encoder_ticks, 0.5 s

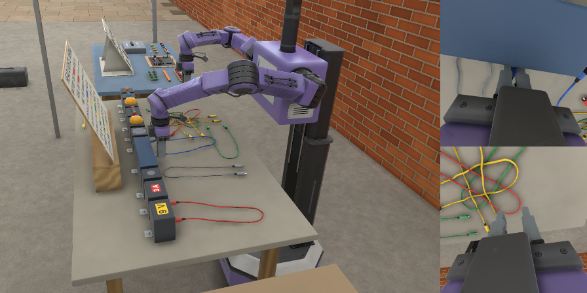R joints 136 87 51 129 -46 -115 77, 382 -340 946, 0 0 -100, 3 -100 0, 30. L joints 111 16 48 78 -40 -73 69, 569 102 843, 0 0 -100, 3 -100 0, 11. Torso joints 699. Base. Camera 744 1380 1569, -27 -84 -47, -96 28 5
3590,3043,2630,3511,1521,739,2924,30,3309,2228,2592,2938,1597,1223,2830,11,699,0,0,2048

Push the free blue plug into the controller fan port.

3589,3040,2630,3508,1520,742,2922,30,3281,2205,2599,2863,1621,1198,2798,0,699,0,0,2048
